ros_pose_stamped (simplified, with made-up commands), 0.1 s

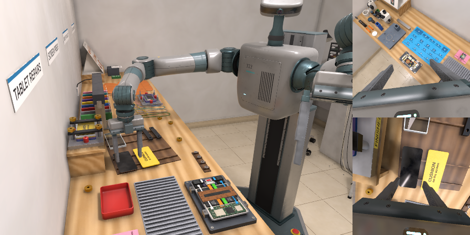R 680 -161 808, 0 0 -100, -98 19 0, 81. L 576 540 1103, 41 25 -88, 52 -85 0, 128. Base. Camera 1042 697 1361, -53 -76 -39, -82 57 1
right_pose: {position: {x: 0.6804, y: -0.1614, z: 0.8081}, orientation: {x: 0.637, y: -0.770, z: -0.001, w: 0.003}}
right_gripper: {position: 0.0806}
left_pose: {position: {x: 0.5765, y: 0.5402, z: 1.1026}, orientation: {x: -0.933, y: -0.262, z: -0.237, w: 0.067}}
left_gripper: {position: 0.1280}
base: {forward: 0.0000, left: 0.0000, turn_left: 0.000}

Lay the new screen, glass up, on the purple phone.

right_pose: {position: {x: 0.6859, y: -0.1735, z: 0.8102}, orientation: {x: 0.637, y: -0.771, z: -0.001, w: 0.003}}
left_pose: {position: {x: 0.5765, y: 0.5399, z: 1.1027}, orientation: {x: -0.933, y: -0.262, z: -0.237, w: 0.068}}
base: {forward: -0.0001, left: -0.0001, turn_left: 0.000}
